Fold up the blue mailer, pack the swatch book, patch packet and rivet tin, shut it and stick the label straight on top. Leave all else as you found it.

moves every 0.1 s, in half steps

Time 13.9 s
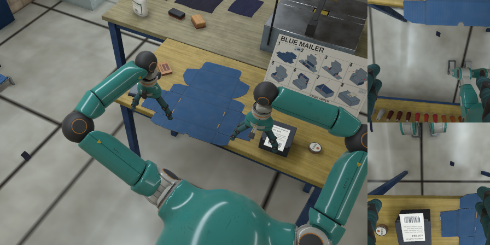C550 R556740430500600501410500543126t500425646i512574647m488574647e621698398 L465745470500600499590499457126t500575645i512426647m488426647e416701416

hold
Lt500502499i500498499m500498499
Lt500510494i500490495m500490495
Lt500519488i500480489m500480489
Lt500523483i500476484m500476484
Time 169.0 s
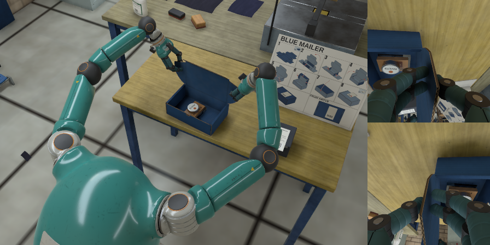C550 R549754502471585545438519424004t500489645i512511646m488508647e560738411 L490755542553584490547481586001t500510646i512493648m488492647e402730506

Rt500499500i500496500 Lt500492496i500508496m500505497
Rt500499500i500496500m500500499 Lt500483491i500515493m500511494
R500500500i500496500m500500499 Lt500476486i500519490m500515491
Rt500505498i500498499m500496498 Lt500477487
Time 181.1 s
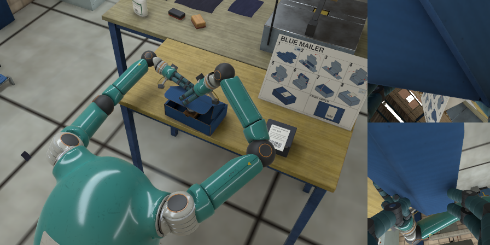C550 R501750495450580533435491425050t500466646i512533647m488533647e557735414 L503770526580529447515576564092t500555646i512447647m488447647e408772502

R498524502523498476500
R498524498535500466500 L500500498500500500500
R498526500539502464500 Li500499500
R502528502541502467500 L500500500
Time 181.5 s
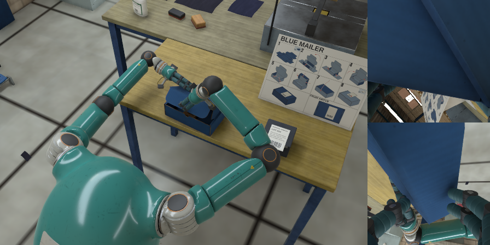C550 R501755495468580551436522426050t500466646i512534647m488533647e560735409 L503770525580529447515576563091t500555646i512447647m488447647e408772502

R505532507538500470500e517506473
R510532514521500484500i500498500
R515526521503500496500
R514522523493500505500i500497500
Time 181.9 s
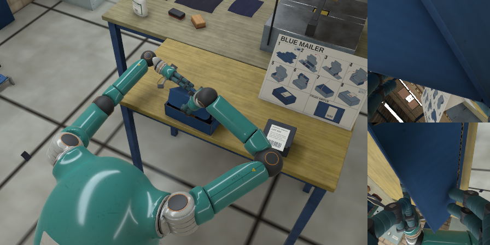C550 R504761499478574563440541431051t500466646i512535647m488533647e562737406 L503770526580529447515576564092t500556646i512446647m488447647e408772502

R513516521491500506500
R508508512493500505500i500496500
hold
Ri500496500 Lt500499500
Ri500496500
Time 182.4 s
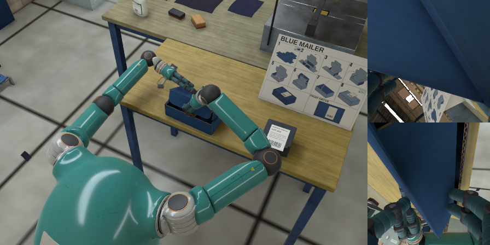C550 R505762500475576560439536430051t500466646i512534647m488533647e562738408 L503770526580529447515576564092t500556645i512446647m488447647e408772502

R501504504i500495500
R503508507502498498500 L500502498503500496500
R505512507505498497500 L500504498507502493500t500498500
R505516505507498495500 L499508496514504490500
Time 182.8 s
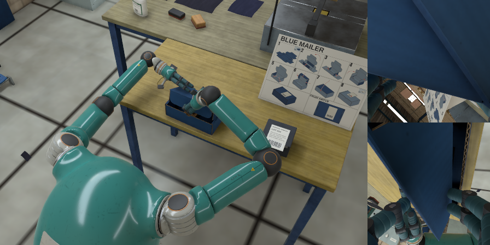C550 R505763501476575561440538429050t500466646i512533646m488533647e562739407 L503770525580528448517573566092t500556645i512446647m488447647e408773502

R504520501509496496500 L499510492521508487500
R501522496 L499510492523508484500
R497518493502500498500 L499512492523508484500
R497514493498500500500 L499512494518506489500
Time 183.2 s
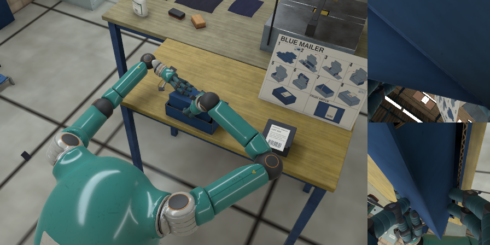C550 R504768500476573564443543430051t500466645i512534647m488533647e563742406 L503772524581528448528559575091t500554645i512446647m488447647e407776501

R497508495496500501500 L499508496511504494500t500501500
R498502498i500494499 L498506498i500499500
L498506500502502498500
R502498500500500502500i500493499 L498504500
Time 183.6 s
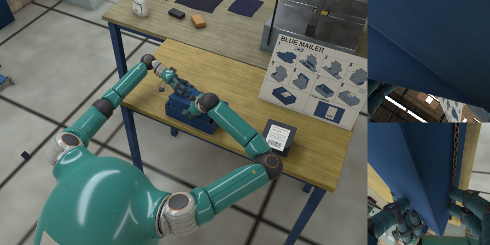C550 R504769499476574563442541429052t500465646i512535647m488533647e563742406 L502773523580527447532555577091t500555645i512447647m488447647e407776501

Rt500502500
Ri500493498 Li500498500
R502498500t500501500i500496499m500496500 L498504500504500501500
R507490493i500498499m500493500 L498508498512502500500
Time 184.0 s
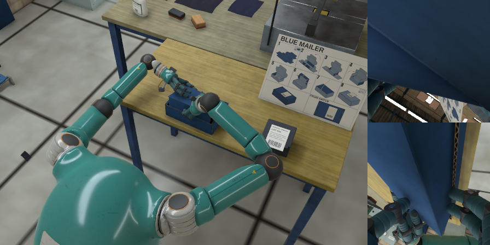C550 R504769499475574562442540429050t500466646i512535647m488531647e563742405 L502773523580528448532553578091t500555645i512446647m488447647e407776501

R517480483t500506499i500494499m500496499 L498512498523504498500
R536470468i500495499 L497514495535506498500
R555462453t500507499i500495500m500497499 L497518493543508498500
R571460446499504508500t500505500i500495500m500497500 L497516493539508499500
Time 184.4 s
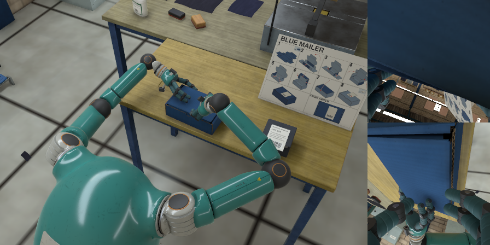C550 R512762492476574563442541429041t500471645i512530646m488528646e567739397 L502775523579538452536534587092t500555645i512446647m488447647e405776501

R580466441497508518500t500505499i500495500m500496500e530482402 L497514495531506499500
R591480437495518542500t500501501i500498501m500498501 L498508500518502499500
R599498436491528563500t500502501i500496501m500496501 L498510500
R600510439489534575500t500502501i500496500
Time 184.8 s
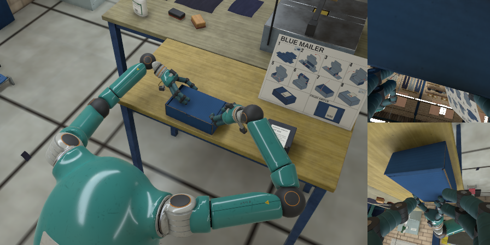C550 R533758476460565564421512439032t500475645i512525647m488524647e573738372 L502776522579544456538522590092t500555645i512445646m488447647e403776502

R596514440489536581500t500508498i500493498m500494498e497496380
R592516441489538581500t500501500i500498500m500499500 Li500501500
R587516445488536577500
R565514457491526559500i500501501
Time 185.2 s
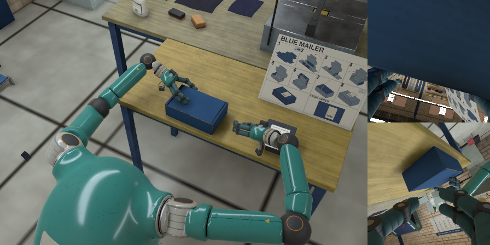C550 R552761464447543573416459463027t500478645i512522647m488522647e571736350 L502776522578544456538522590092t500555645i512445646m488447647e403776502

R539508475495516538500
R525506484497512528500e496514477
R526506482497512526500e500538480
R528508481498510524500e498544475 Li500502501
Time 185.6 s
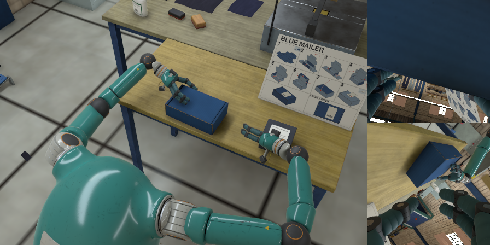C550 R558762460446533577424442471028t500477645i512522647m488522647e570739344 L502776522579543456538522590092t500555645i512445646m488447647e403776502

R528506481496510524500e498538479
R530508479495512528500e496540477
R544512467494520544500e490562464
R561518454493528560500e483576450
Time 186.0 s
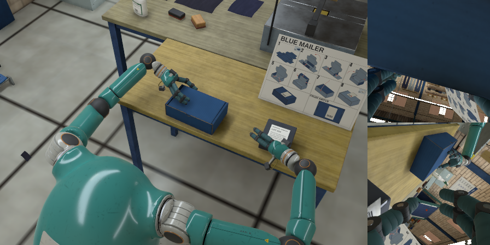C550 R566763454448521583440422483028t500477645i512522647m488522647e569749338 L502776522578543456538522590092t500555645i512445647m488447647e403776502

R571524442492532570500e473592444 Li500502500
R576528437490534577500e463602445
R571526442491532574500e459594454 Li500503500
R556522451493528562500e462576465
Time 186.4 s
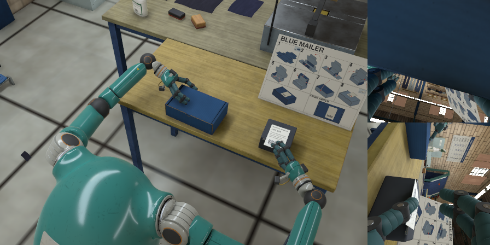C550 R582768441463503593488401498028t500477645i512522647m488522647e561769326 L502776522578543456538523590092t500555645i512445646m488447647e403776502

R536514470497518540500e473548479
R514506488e489522494
R502502500
R499500504500500500500
R500500502t500501500i500499500m500499500 Li500503501
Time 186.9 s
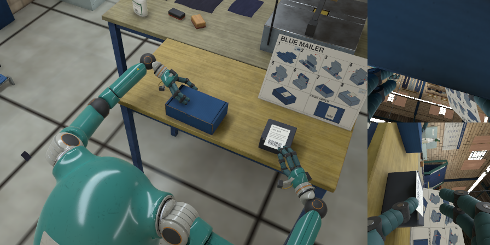C550 R586769438468500595500400499028t500477645i512522647m488522647e558776324 L502776522578543456538523590092t500555645i512445646m488447647e403776502

R497508506t500502499i500498499m500498499 L500510502
R494522513t500508498i500494498m500493498e496524511 L500506502
R489526526t500503499i500498499m500497499e494540523 L500502502
R485522538t500507498i500494499m500494499e496542532 L501494504i500504501
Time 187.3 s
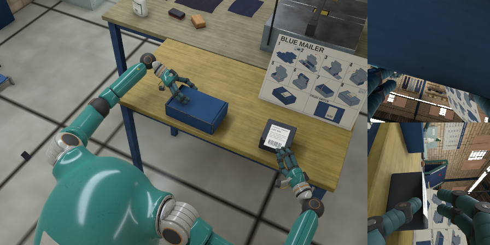C550 R585772440469499595500400499020t500481644i512519645m488519646e557780326 L502776522578544456538522590092t500555645i512445647m488447647e403775502

R485514540t500497501i500502501m500502501e498534532 L501490504
R488508532t500502500i500499500m500498500e499528528 L501490504
R492504521t500496502i500502501m500502501e498520520 L502492502i500499499
Rt500498501e498510510 Li500498499
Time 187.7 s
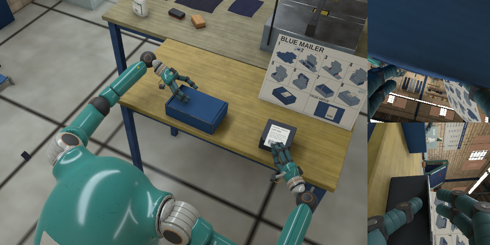C550 R582775448469499595500400499018t500482644i512518646m488517646e557787332 L502774523578545456538521590090t500555645i512449647m488447647e404774502

Li500497499
hold
R500500500
Rt500504500i500496500m500496500
hold
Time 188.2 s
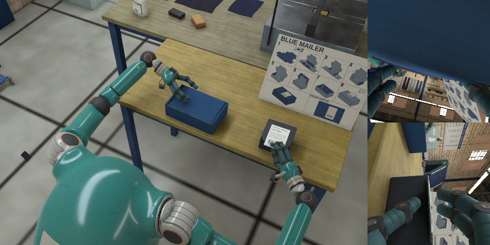C550 R582775448469500595500400500021t500480645i512519646m488518646e557787333 L502774523578544456538521590092t500555645i512446646m488447647e404774502

Rt500504500i500496500m500495500
Rt500504500i500496500m500495500
Rt500504500i500496500m500495500
Rt500504500i500496500m500495500
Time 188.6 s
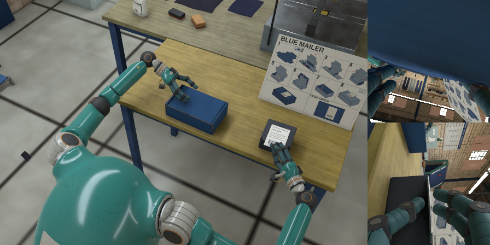C550 R582775448469500595500400500009t500486645i512513646m488512647e557787333 L502774523578544456538521590092t500555645i512446646m488447647e404774502

Rt500504500i500496500m500495500
Rt500504500i500496500m500495500
Rt500504500i500496500m500499500
Rt500504500i500495500
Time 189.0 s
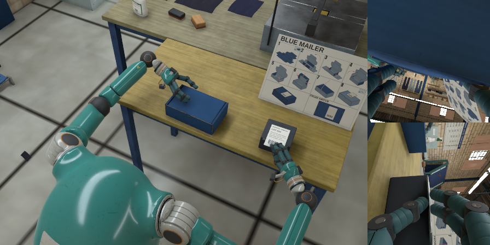C550 R582775448469500595500400499001t500491645i512509646m488508647e557787333 L502774523578544456538521590092t500555645i512446646m488447647e404774502

Rt500504500i500495500m500501499
Rt500504498i500497498m500495498
Rt500511494i500491495m500488495
Rt500519488i500485491m500482492
Rt500521488i500484492m500482492 Lt500498500i500501500
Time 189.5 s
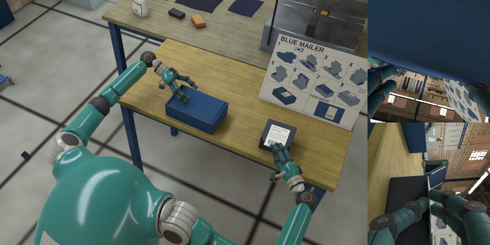C550 R582775448469500595500400499000t500493645i512507646m488507646e557787333 L502774523578544456538521590092t500555645i512446646m488447647e404774502

R498496498 L500494500t500490500i500510500m500508500
R495492493e497504495 L498484502t500488500i500512500m500511500
R494486487e493510495 L497472504t500490500i500512500m500511500
R491478480e494504489 L499464504498498502500t500494500i500512500m500511500
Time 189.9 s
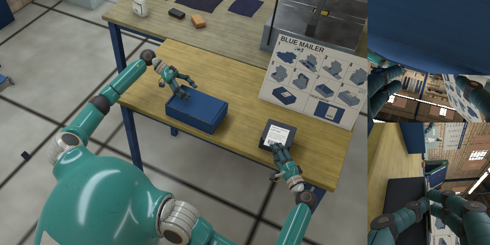C550 R581773447469500595500400500000t500495644i512507646m488506646e556788332 L502771523578544456538521590071t500544645i512457646m488456647e404772503

R499468473e499490484 L504460503490484512500t500496500i500510500m500511500
R510456469t500519489 L513464498477468526500t500496500i500505500m500505500
R501450482496498499500 L520466491467456535500t500496500i500504500m500505500
R480452511491498496500 L524470488460448540500t500495500
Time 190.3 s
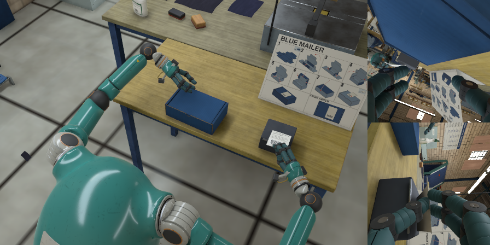C550 R581765442468501595500400501000t500495644i512507646m488506646e556784328 L504763523578552465514540591058t500540645i512465647m488464647e404766505

R458460541487498492500 L524472488458444543500t500495500e519458506
R444476565483498491500 L526476489458444543500t500499500
R438484576483496491500e539422531 L528476489458446541500t500495499i500505499m500505499
R433486579483496491500e540410540 L526476489460444544500t500499500i500501500m500501500
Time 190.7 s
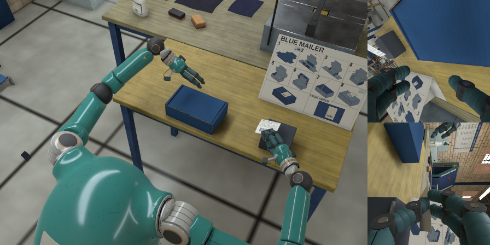C550 R570759455467514593493401513000t500495644i512507646m488506646e564769332 L510758520571567478463562569051t500536645i512468646m488467647e410756505

R436488574483498491500 L522478490465452536500t500496500i500502500m500503500
R441488567485498491500 L516484491473464526500t500500501i500498500m500498500
R444488563487498494500e522436561 L511490496480474519500i500498500
R440490564487498496500e519466566 L507494497490488510500t500501500
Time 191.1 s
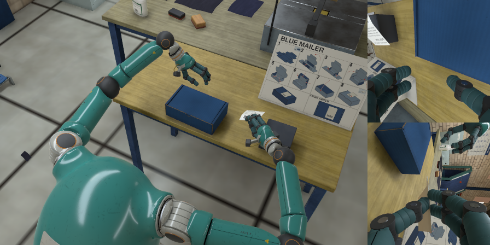C550 R557757470467527590487404524000t500495644i512507646m488506646e570752343 L514754519560578482433562541049t500534646i512468646m488468647e419746504

R433490565489498496500e516492578 L502496498497496504500
R428492560492500499500e511506573
R423492555493504503500e508504568
R420496547499506508500e505506562
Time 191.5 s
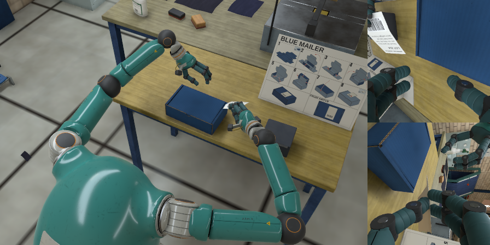C550 R542755483468533589486406530000t500495644i512507646m488506646e573752359 L514753519559578482431561539050t500534646i512467646m488467647e419745503

R422502537502506513500
R419500532505508515500
R418500528507510518500
R418502526507512518500i500485493m500483491
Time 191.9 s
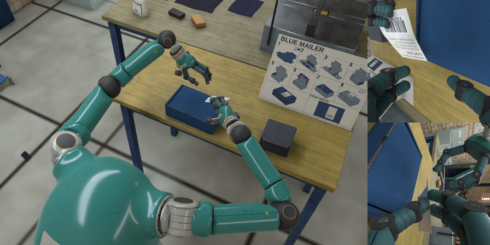C550 R524755490470527592498404527000t500495644i512507646m488506646e572759372 L514754519559578482431561539050t500534646i512467646m488467647e420745503

R422504527509512518500
R433500522509510516500
R448500517506508511500
R470500509503504507500 L500500500
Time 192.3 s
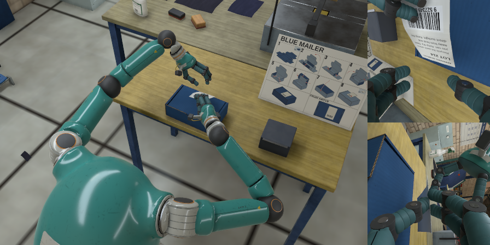C550 R510755495475518595511403521000t500495644i512507646m488506646e565776386 L514754519559578482431561539050t500534646i512467646m488467647e420745503

hold
R500500500
hold
hold
R505508507498502502500 L500502500
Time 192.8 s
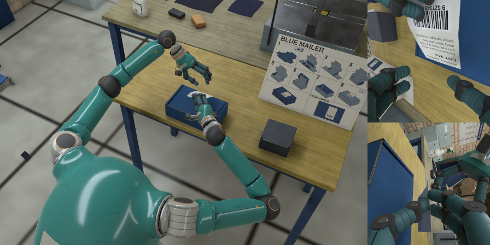C550 R508755496475517595512403521000t500495644i512507646m488506646e565777387 L514754519559578482431561539050t500534646i512467646m488467647e420745503

R507518516496506501500 L502504498
R509526520493506503500 L505508497
R509530518491506503500 L507510495
R505526507487504506500 L507512495
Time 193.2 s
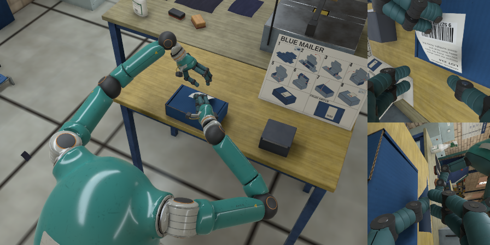C550 R510761499479521595515404525000t500495644i512507646m488506646e563779389 L515755518559578482431561539050t500534646i512467646m488467647e420746503

R498522498480502511500 L509514496
R497520493473500515500 L509514496
R495520493470500519500 L507512495
R495518493472500517500 L505508497
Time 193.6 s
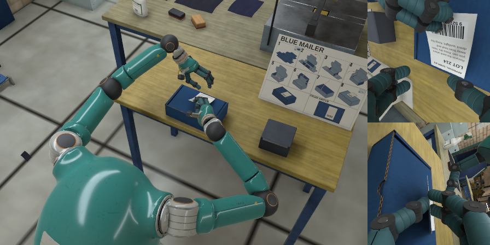C550 R510766498476536590526413541000t500495644i512507646m488506646e564776391 L516758517559578482431561539050t500534646i512467646m488467647e421748503

R497514495477500512500 L502506498
R498508498487500506500
R500502500
hold
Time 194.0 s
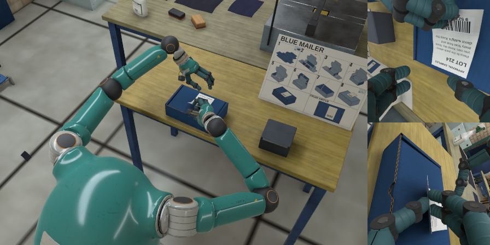C550 R509768497474544586531419550000t500495644i512507646m488506646e564774393 L517759517559578482431561539050t500534646i512467646m488467647e421748503

hold
R500500498 L509506494
R500500498500498500500 L517514487
L526524480
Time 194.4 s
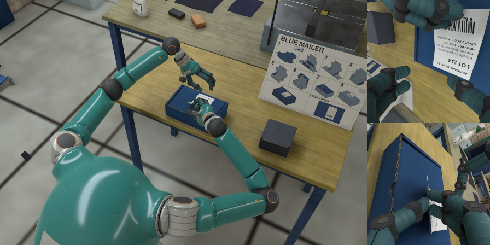C550 R509768497473544586530419551000t500495644i512507646m488506646e564774392 L518760515559578482431561539050t500534646i512467646m488467647e422749503

L531528477
L521530484
L510528492
Ri500486494m500482491 L503526496
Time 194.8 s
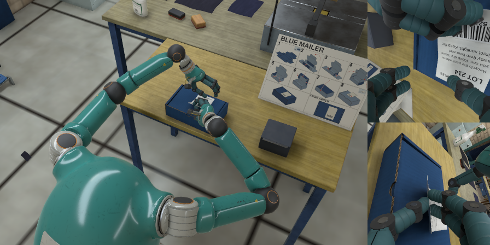C550 R509768497473544586530419551000t500495644i512507646m488506646e564774392 L523767512559578482431561539050t500534646i512467646m488467647e424752501

L502522498
L500516502
L500516500
L502514500t500504501
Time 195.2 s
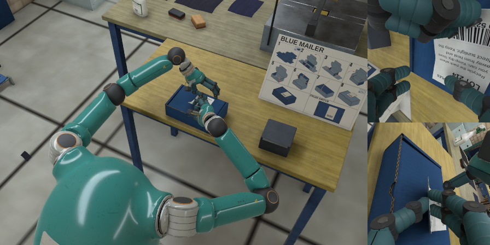C550 R509768497473544586530419551000t500495644i512507646m488506646e564774392 L523769512560578482431561539046t500530644i512467646m488467647e423754502

Lt500506502
Lt500508502
L502512500t500509502
Rt500514492i500489495m500487493 Lt500509502
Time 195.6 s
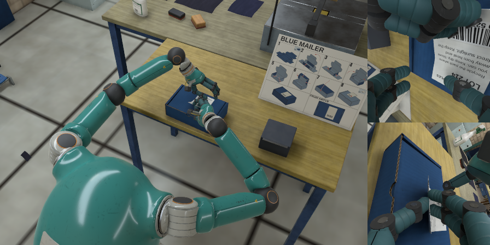C550 R509768497473544586530419551000t500494644i512507646m488506646e564774392 L523769512559578482431561539045t500529644i512467646m488467647e423754502

Rt500505498i500496499m500495498 Lt500510502
Rt500499500i500501500m500501500 Lt500511502
Rt500498500i500502500m500502500 Lt500512502
Rt500497500i500504500m500503500 Lt500513502
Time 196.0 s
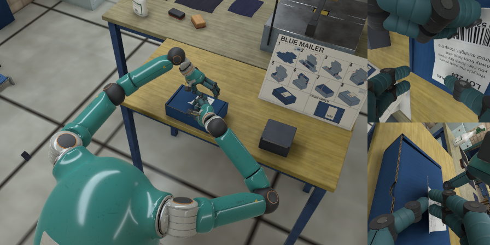C550 R509768497473544586530419551000t500493645i512508646m488507646e564774392 L523769512560578482431561539046t500530644i512467646m488467647e423754502

Rt500496500i500505500m500504500 Lt500514502
Rt500488500i500509500m500510500 L502514500
Rt500486500i500508500m500510500 Lt500515502
Rt500487500
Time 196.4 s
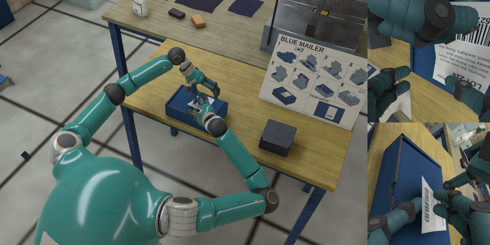C550 R509768497473544586530419551016t500483645i512516646m488515646e564774392 L523769512560578482431561539047t500531645i512467646m488467647e423754501

Rt500491500 Lt500516502
hold
Lt500516502
R498500498t500500501 Lt500517502
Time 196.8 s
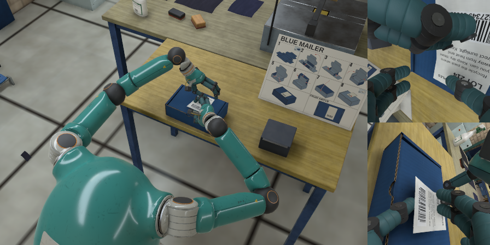C550 R510768497473544586530419551027t500475645i512518646m488519646e564774392 L523769512560578482431561539048t500532645i512467646m488467647e423754501

Rt500501501
R498500498t500502501 Lt500517502
Rt500503500 Lt500517502
R498500500 Lt500517502
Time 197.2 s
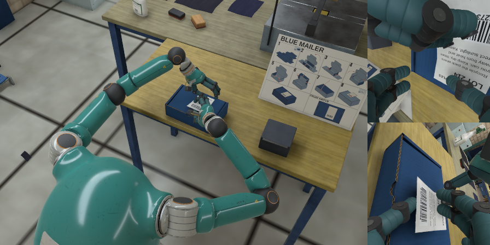C550 R509768497473544586530419551024t500477646i512518646m488519646e564774392 L523768512560578482432562539049t500533645i512467646m488467647e423754501

Rt500502500
R498500500t500502500
hold
Rt500501500 Lt500516501
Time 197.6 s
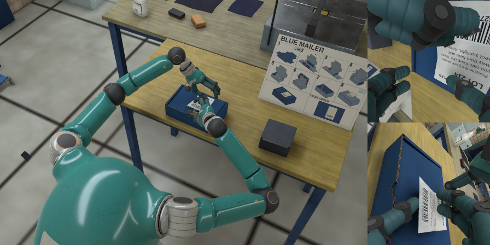C550 R509768497473544586530419551021t500480646i512518646m488519646e564774392 L523768511560578482432562539049t500533646i512467646m488467647e423754501

R500500500
hold
R500502498
hold
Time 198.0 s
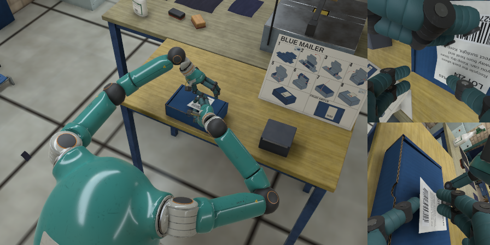C550 R509768497473544586530419551021t500480646i512518646m488519646e564774392 L523768512560578482432562539049t500533645i512467646m488467647e423754501

Lt500516501
hold
R500500500
Lt500515501
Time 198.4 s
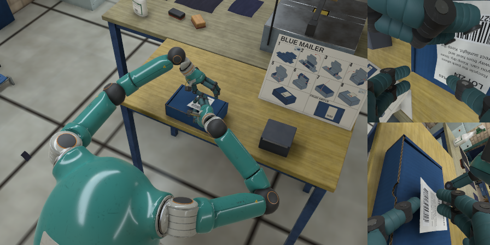C550 R509768496473544586530419551021t500480646i512518646m488519646e564774392 L523768511560578482432562539049t500533645i512467646m488467647e423754501

R500500500
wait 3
Lt500515501
R502502502
hold
R502502502
hold
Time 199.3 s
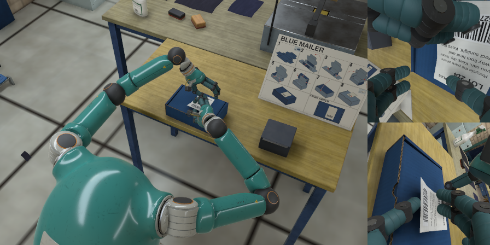C550 R509768496473544586530419551021t500480646i512518646m488519646e564774392 L523768512560578482432562539049t500533645i512467646m488467647e423754501

hold
R501502494
R501502486e507494485
R500500476
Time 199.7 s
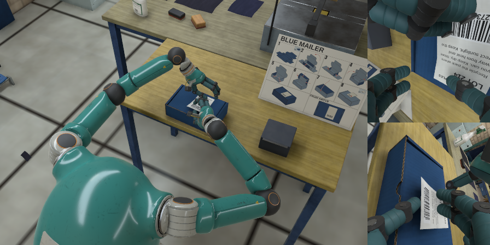C550 R509768494473544586530419551021t500480646i512518646m488519646e565774390 L523768512560578482432562539049t500533645i512467646m488467647e423754501

R502500466502500500500
R507502452509498497500
R515500442518494493500
R527500440533490488500
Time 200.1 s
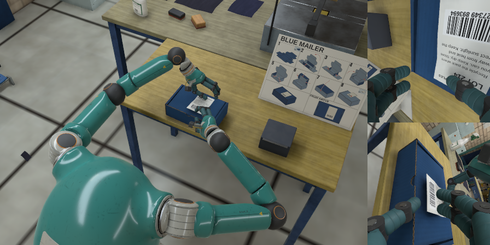C550 R511767483472536589525413543021t500480646i512518646m488519646e568774378 L523768512560578482432562539049t500533645i512467646m488467647e423754501

R534500445541486485500
R532500455537488484500
R526500466531490487500
R513500484517494495500 Lt500514502
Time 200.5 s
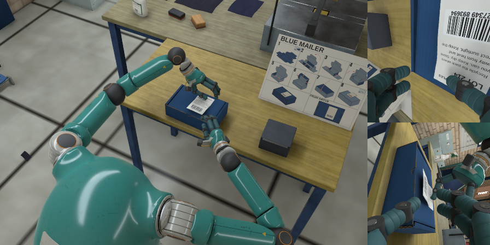C550 R517767474467516593512403521021t500480646i512518646m488519646e569773355 L523768511560578482432562539049t500533645i512467646m488467647e423754501

R505500497
R500500502500500500500
hold
L500516502
L500504502
